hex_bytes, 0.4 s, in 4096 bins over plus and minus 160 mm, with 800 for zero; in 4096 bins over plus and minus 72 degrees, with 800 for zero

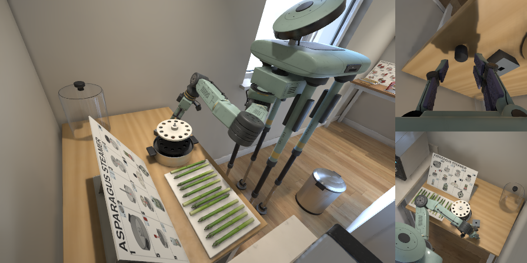R -55 526 831, -42 91 6, -15 0 -99, 50. Base. Camera 1423, 7 59 81, 99 -12 0

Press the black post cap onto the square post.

8978079087F680A806D75800800800
